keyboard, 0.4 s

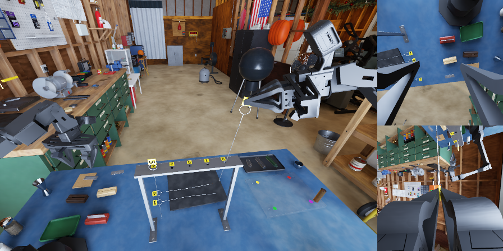R 135 129 315, -91 30 30, -30 5 -95, 0. L -357 375 359, 2 100 0, -99 2 10, 66. Head 4 32. Camera 691, 0 53 85, 100 0 0

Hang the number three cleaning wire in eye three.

R> a18 f77 w12 k2 q9 l5 x1
